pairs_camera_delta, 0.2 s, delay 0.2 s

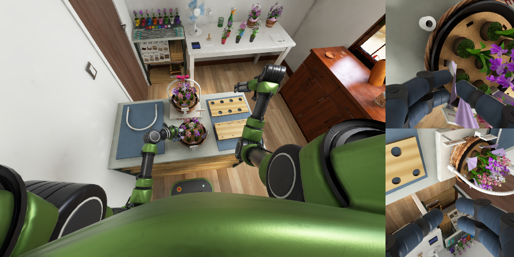R 270 -229 764, -54 -3 84, -83 -8 -55, 14, tips 0 -16 145, 12 15 147, -12 15 146. L -87 51 856, 30 23 93, 75 -65 -8, 4, tips 0 14 145, 12 -7 146, -12 -6 146. Base. Camera 963, 0 -45 -89

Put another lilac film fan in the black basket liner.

R: position x=+0 y=+0 z=+0 grip=+1 thumb thumb_x=+0 thumb_y=+0 thumb_z=+0 index index_x=+0 index_y=+0 index_z=+0 middle middle_x=+0 middle_y=+0 middle_z=+0 | L: position x=+1 y=+2 z=+3 grip=-4 thumb thumb_x=+0 thumb_y=-6 thumb_z=-2 index index_x=+0 index_y=+6 index_z=-3 middle middle_x=+0 middle_y=+6 middle_z=-3 | base forward=+0 left=+0 turn_left=+0.0
